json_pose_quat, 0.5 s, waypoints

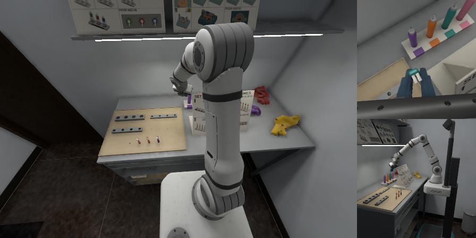R 641 55 237, 46 -24 -86, -46 -89 0, 13. Base. Camera 0 145 759, 63 -4 -77, -7 -100 0
{"arm": {"position": [0.641, 0.055, 0.237], "rotation": [0.065, 0.936, -0.226, 0.260], "gripper": 0.013}, "base": [0.000, 0.000, 0.000]}

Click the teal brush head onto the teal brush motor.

{"arm": {"position": [0.734, -0.107, 0.280], "rotation": [0.062, 0.940, -0.207, 0.262], "gripper": 0.000}}
